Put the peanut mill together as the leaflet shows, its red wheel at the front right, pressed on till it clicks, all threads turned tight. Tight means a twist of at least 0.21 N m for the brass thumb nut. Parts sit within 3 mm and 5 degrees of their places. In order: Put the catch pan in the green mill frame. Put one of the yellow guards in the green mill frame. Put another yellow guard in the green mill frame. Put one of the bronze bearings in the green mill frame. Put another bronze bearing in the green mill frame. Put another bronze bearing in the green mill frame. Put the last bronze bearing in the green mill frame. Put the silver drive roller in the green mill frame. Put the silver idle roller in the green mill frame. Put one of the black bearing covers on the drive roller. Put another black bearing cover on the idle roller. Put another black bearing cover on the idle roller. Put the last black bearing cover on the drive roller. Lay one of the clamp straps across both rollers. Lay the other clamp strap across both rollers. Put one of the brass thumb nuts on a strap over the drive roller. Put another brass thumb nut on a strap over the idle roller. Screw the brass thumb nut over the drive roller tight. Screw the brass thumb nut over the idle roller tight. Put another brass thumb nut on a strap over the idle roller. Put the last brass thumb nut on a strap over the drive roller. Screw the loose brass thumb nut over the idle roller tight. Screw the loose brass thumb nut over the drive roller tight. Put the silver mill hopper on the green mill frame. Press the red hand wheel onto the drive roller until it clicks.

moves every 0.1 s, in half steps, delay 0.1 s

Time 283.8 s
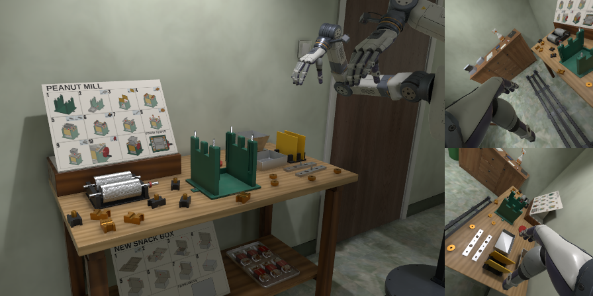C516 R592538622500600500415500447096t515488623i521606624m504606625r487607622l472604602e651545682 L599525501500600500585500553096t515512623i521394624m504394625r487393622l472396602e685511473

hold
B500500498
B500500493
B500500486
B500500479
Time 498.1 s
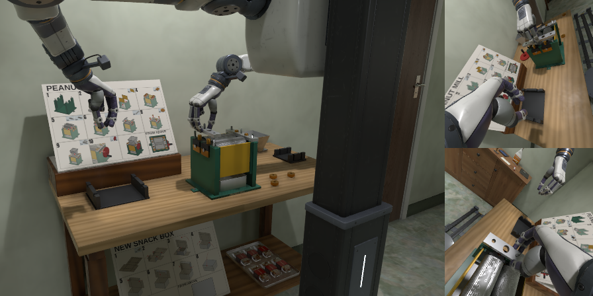C516 R487569538500600500415500447021t515526625i524561625m506561625r490543556l478542551e583509581 L422556493500600500462500407017t515469624i524437626m507437625r490460566l479461560e429475399

hold
hold
R498500501498500501500
R497504503
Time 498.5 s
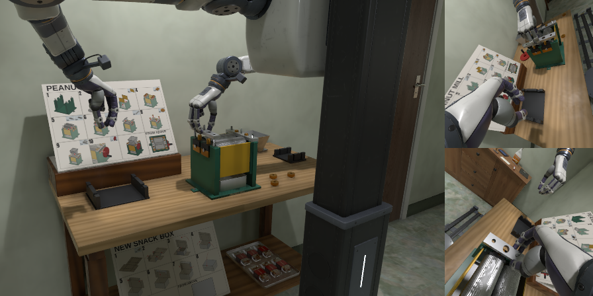C516 R487570538500600500415500447021t515526625i524561625m506561625r490543556l478542551e583510581 L422556493500600500462500407017t515469624i524437626m507437625r490460566l479461560e429475399

R499510503
R500514500
R502510499500498500500
R500504500
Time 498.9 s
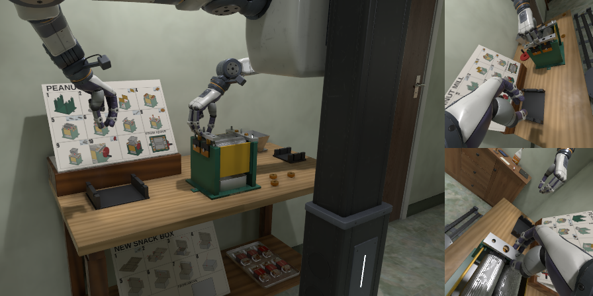C516 R487572538500600499415499447021t515526625i524561625m506561625r490543556l478542551e583511580 L422556493500600500462500407017t515469624i524437626m507437625r490460566l479461560e429475399

hold
hold
hold
R500508500
R500518500
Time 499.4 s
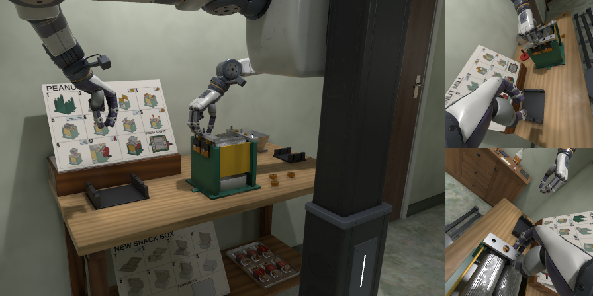C516 R487572538499600499416499446021t515526625i524561625m506561625r490543556l478542551e583511580 L422556493500600500462500407017t515469624i524437626m507437625r490460566l479461560e429475399

R500526500
R500524500t500515497i498492498m500493497
Rt500505499i499497499m500497499
Rt500499500i500501500m500501500
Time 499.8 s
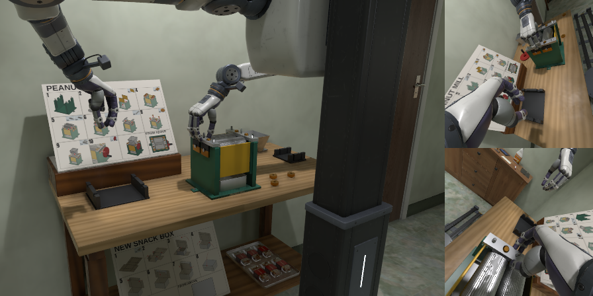C516 R487577538499600499416499447022t514525625i523561626m506561625r490543556l478542551e582513579 L422556493500600500462500407017t515469624i524437626m507437625r490460566l479461560e429475399

Rt500497500i501504500m500503500
R500498500t500496500i501505500m500505500
R500484500t501495500i500509500m500510500r500498504l500499501
R503466501t501497500i500507500m500507500r500499503l501498506
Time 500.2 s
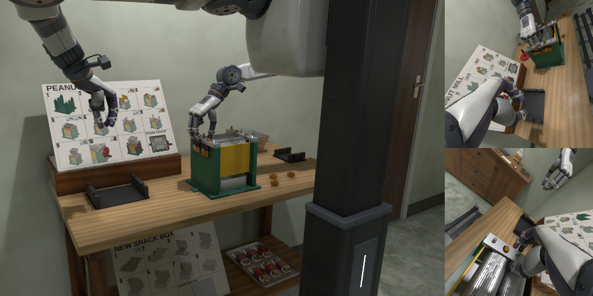C516 R487576538499600499416499446032t514521625i524567626m506567626r490542557l478541551e582513579 L422556493500600500462500407017t515469624i524437626m507437625r490460566l479461560e429475399

R517446508i499506500m500506500r500498507l500499504e517468519
R539436518500496500500t500501500l500499503e538458525
R569434530500492500500r500500504l500500502e568454529
R595442536500488500500r500500502e594458523
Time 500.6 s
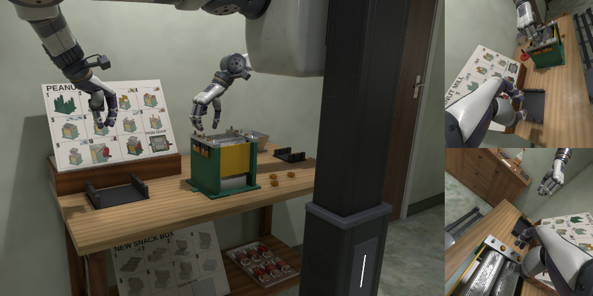C516 R492565540499600500416499445038t515520625i523573626m506573626r490540563l478540556e586508582 L422556493500600500462500407017t515469624i524437626m507437625r490460566l479461560e429475399

R617466531499482498500r500500502l500500502e611466513
R628490521499478498500r500500502l500500502e619474501
R629514510499476498500e616484489
R629526503499474498500r500500501e613486482
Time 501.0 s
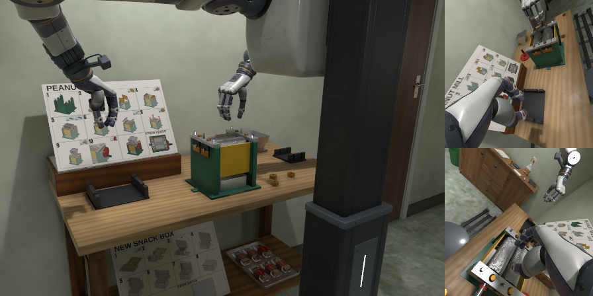C516 R515560546499600500424499435038t515520625i523573626m506573626r490540565l478540559e607501585 L422556493500600500462500407017t515469624i524437626m507437625r490460566l479461560e429475399

R629536499499474498500l501499501
R627544495499474498500
R622556498499474498500
R611568498499474498500
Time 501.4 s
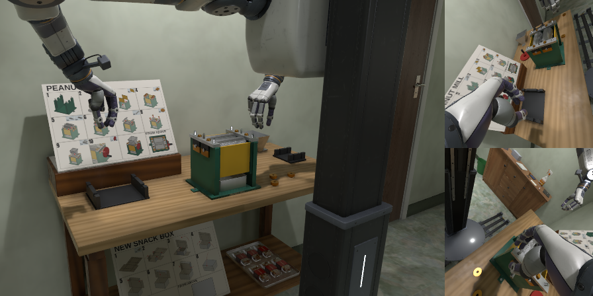C516 R543568545499600500438499421038t515520625i523573626m506573626r490540566l479539560e633498578 L422556493500600500462500407017t515469624i524437626m507437625r490460566l479461560e429475399

R587590503501476497500
R556608508502478499500
R517622512500484500500e469546499
R487622515500490500500e447556504
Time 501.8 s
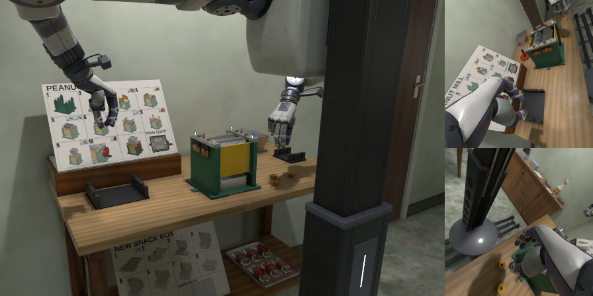C516 R556586546500600500450500414038t515520625i523573626m506573626r490540566l479539560e638501574 L422556493500600500462500407017t515469624i524437626m507437625r490460566l479461560e429475399

R472612515e438560504
R473596512502496499500
R479570507
R485546505
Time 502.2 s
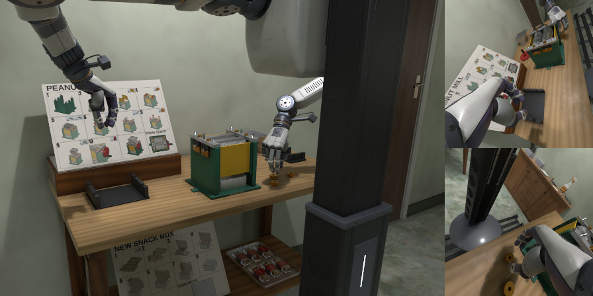C516 R551609549500600500453500412038t515520625i523573626m506573626r490540566l479539560e626514574 L422556493500600500462500407017t515469624i524437626m507437625r490460566l479461560e429475399

R491524504
R496510502
hold
hold
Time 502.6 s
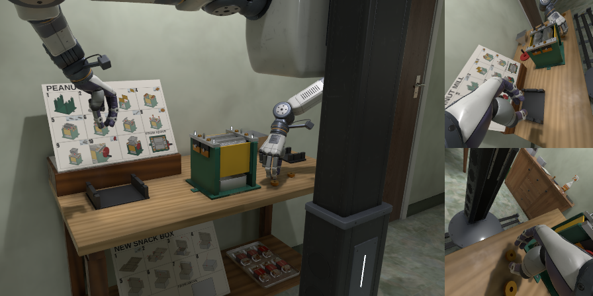C516 R550612549500600500453500412038t515520625i523573626m506573626r490540566l479539560e624516574 L422556493500600500462500407017t515469624i524437626m507437625r490460566l479461560e429475399

hold
R500514500
R499528498
R498536496
R499534498
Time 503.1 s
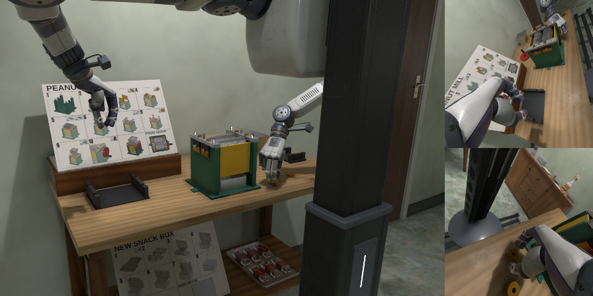C516 R550615549500600500453500412038t515520625i523573626m506573626r490540566l479539560e623518573 L422556493500600500462500407017t515469624i524437626m507437625r490460566l479461560e429475399

R499522498
hold
R500500500
Rt500507500i500494500m500494500
hold
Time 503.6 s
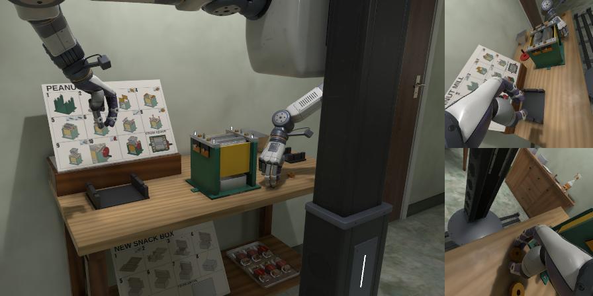C516 R550619549500600500453500412038t515520625i523573626m506573626r490540566l479539560e621520572 L422556493500600500462500407017t515469624i524437626m507437625r490460566l479461560e429475399

Rt500506500i500494500m500494500
Rt500506500i500494500m500494500
Rt500506500i500494500m500494500
Rt500501499i500499499m500497499
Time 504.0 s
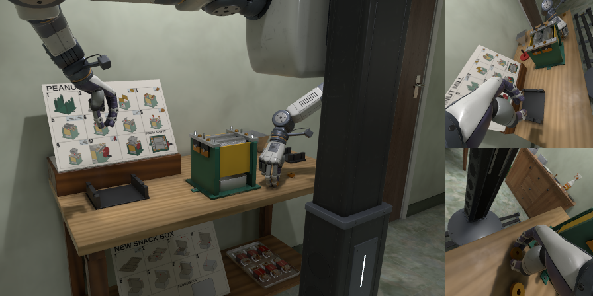C516 R550619549500600500453500412023t515527625i524566626m506565626r490540566l479539560e621520572 L422556493500600500462500407017t515469624i524437626m507437625r490460566l479461560e429475399

Rt500507497i500497498m500497498r500500499l500500499
Rt501514496i499494498m500495497r500500497l500500498
R500498500t502519495i499492498m500493497l501500497
R500486500t502517495r500500497
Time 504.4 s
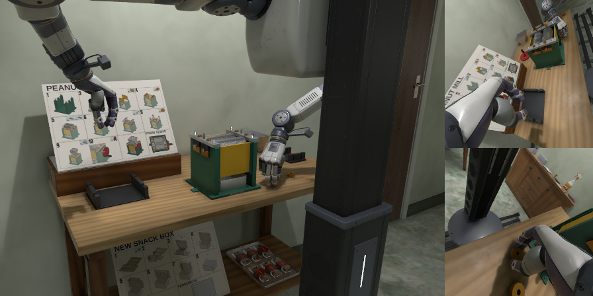C516 R550619549500600500453500412022t515528624i524565625m506565625r490540564l479539558e621520572 L422556493500600500462500407017t515469624i524437626m507437625r490460566l479461560e429475399

R500472500r500500497l501501497
R500462500r500500497
R500464500m499492497r500500497l500500498e508476512
R500476500r500500497l500500498
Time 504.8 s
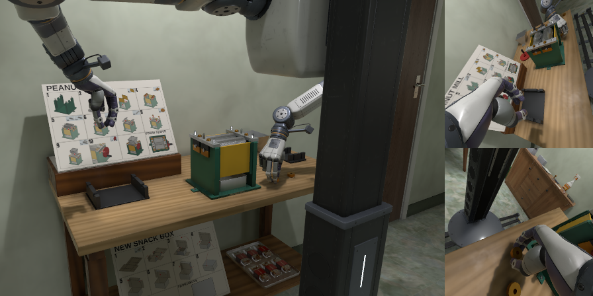C516 R550615549500600500453500412021t515529624i524565625m507565625r490540561l479540555e623518573 L422556493500600500462500407017t515469624i524437626m507437625r490460566l479461560e429475399

hold
Rt501515496r500501497l500501498
hold
hold
R506484499r499501499l500501499
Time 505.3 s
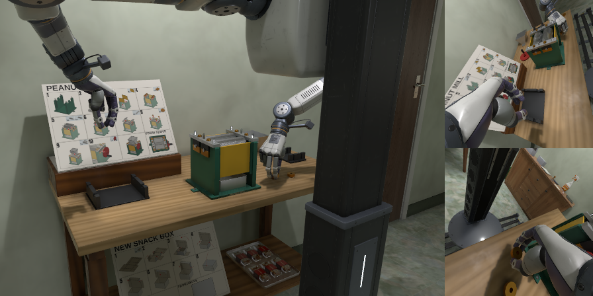C516 R550612549500600500453500412021t515529624i524565625m506565625r491541557l479540552e623516574 L422556493500600500462500407017t515469624i524437626m507437625r490460566l479461560e429475399

R513462499
R523434496
R530412493r500502499l500501499
R533388491
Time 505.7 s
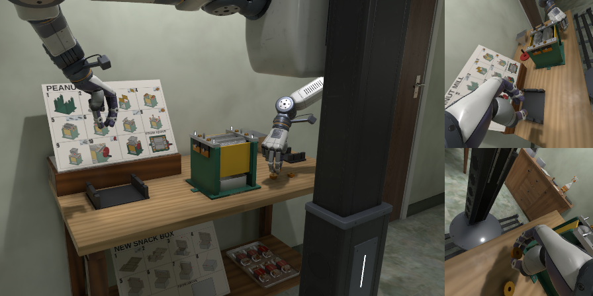C516 R553603548500600501453500412020t516529624i524564625m506565625r490542556l478541551e631509574 L422556493500600500462500407017t515469624i524437626m507437625r490460566l479461560e429475399

R528374489
R507374486498498501500e537438503
R482386484
R466414487
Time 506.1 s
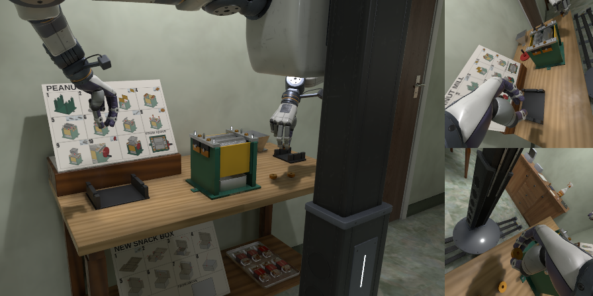C516 R557578546499600501454500411020t516529624i524564625m506565625r490543556l478542551e639497575 L422556493500600500462500407017t515469624i524437626m507437625r490460566l479461560e429475399

R460444489
R464466492
R468476492
R465480491
